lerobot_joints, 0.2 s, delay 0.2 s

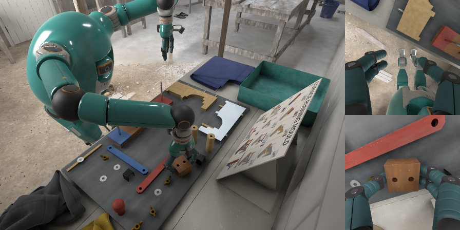R joints 106 74 -87 71 -78 78 152, 602 -388 38, -1 0 -100, 67 74 0, 49, tips 0 -33 144, 12 34 146, -12 34 146. L joints 117 63 -61 116 -73 101 -8, 425 117 202, 0 0 -100, 0 -100 0, 60, tips 0 39 145, 12 -38 147, -12 -38 147. Torso joints 381. Base. Camera 689 -826 686, -19 72 -67, 97 24 -2
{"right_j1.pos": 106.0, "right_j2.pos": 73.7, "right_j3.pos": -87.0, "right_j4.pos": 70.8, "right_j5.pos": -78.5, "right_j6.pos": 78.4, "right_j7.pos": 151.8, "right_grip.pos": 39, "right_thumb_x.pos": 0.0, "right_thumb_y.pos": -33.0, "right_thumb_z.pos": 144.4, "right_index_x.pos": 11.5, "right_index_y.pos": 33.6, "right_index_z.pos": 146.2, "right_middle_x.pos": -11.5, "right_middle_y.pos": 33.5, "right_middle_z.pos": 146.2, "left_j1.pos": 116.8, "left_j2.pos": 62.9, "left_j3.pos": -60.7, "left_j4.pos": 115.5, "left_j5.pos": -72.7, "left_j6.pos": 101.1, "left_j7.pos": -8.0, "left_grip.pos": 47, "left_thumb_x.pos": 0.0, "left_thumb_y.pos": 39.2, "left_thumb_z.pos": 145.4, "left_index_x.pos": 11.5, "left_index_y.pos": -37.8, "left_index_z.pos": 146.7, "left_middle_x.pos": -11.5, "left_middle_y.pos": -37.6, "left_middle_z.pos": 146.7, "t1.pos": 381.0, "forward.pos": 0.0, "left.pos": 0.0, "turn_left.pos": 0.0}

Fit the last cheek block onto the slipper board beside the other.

{"right_j1.pos": 109.0, "right_j2.pos": 77.0, "right_j3.pos": -85.5, "right_j4.pos": 79.3, "right_j5.pos": -78.9, "right_j6.pos": 81.7, "right_j7.pos": 148.2, "right_grip.pos": 27, "right_thumb_x.pos": 0.0, "right_thumb_y.pos": -1.8, "right_thumb_z.pos": 133.3, "right_index_x.pos": 11.5, "right_index_y.pos": 6.7, "right_index_z.pos": 139.2, "right_middle_x.pos": -11.5, "right_middle_y.pos": 6.6, "right_middle_z.pos": 139.2, "left_j1.pos": 116.8, "left_j2.pos": 62.9, "left_j3.pos": -60.7, "left_j4.pos": 115.6, "left_j5.pos": -72.7, "left_j6.pos": 101.1, "left_j7.pos": -8.0, "left_grip.pos": 48, "left_thumb_x.pos": 0.0, "left_thumb_y.pos": 38.9, "left_thumb_z.pos": 145.3, "left_index_x.pos": 11.5, "left_index_y.pos": -38.2, "left_index_z.pos": 146.7, "left_middle_x.pos": -11.5, "left_middle_y.pos": -37.9, "left_middle_z.pos": 146.7, "t1.pos": 381.1, "forward.pos": 0.0, "left.pos": 0.0, "turn_left.pos": 0.0}
